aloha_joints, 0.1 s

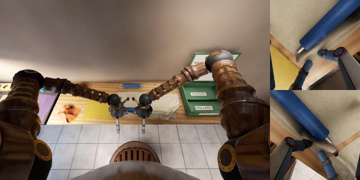R joints 25 83 -133 122 -126 60 21, 426 -65 19, 4 0 -100, -1 -100 0, 26, tips 0 -23 179, 146 0 158, 1 23 179, -146 0 157. L joints 42 76 -131 126 -132 68 8, 427 130 19, 6 -1 -100, 0 -100 1, 26, tips 0 23 179, 146 0 158, 0 -23 179, -145 0 158. Torso joints 459. Base. Head 0 56. Camera 108 1 871, 56 0 -83, 0 -100 0
[0.739, 1.325, -2.290, 2.197, -2.299, 1.188, 0.140, 0.14, 0.000, 0.023, 0.179, 0.146, 0.000, 0.158, 0.000, -0.023, 0.179, -0.145, 0.000, 0.158, 0.442, 1.443, -2.329, 2.137, -2.204, 1.055, 0.370, 0.13, 0.000, -0.023, 0.179, 0.146, 0.000, 0.158, 0.001, 0.023, 0.179, -0.146, 0.000, 0.157, 0.459, 0.000, 0.000, 0.000, -0.001, 0.978]

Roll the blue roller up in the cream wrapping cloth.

[0.739, 1.324, -2.291, 2.196, -2.300, 1.187, 0.140, 0.14, 0.000, 0.023, 0.178, 0.146, 0.000, 0.157, 0.000, -0.024, 0.180, -0.147, 0.000, 0.157, 0.442, 1.442, -2.330, 2.137, -2.205, 1.054, 0.370, 0.15, 0.000, -0.024, 0.179, 0.146, 0.000, 0.158, 0.001, 0.026, 0.180, -0.146, 0.000, 0.157, 0.459, 0.000, 0.000, 0.000, -0.001, 0.978]
